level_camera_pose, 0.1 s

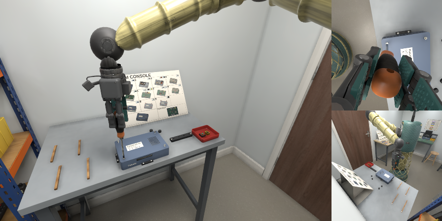R -156 255 446, 0 100 0, -1 0 100, 31. Base. Camera 472, 0 44 90, 100 -1 0
R461564361500600500499500600031 B500500500

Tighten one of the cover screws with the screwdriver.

R461565361501600500546499589022
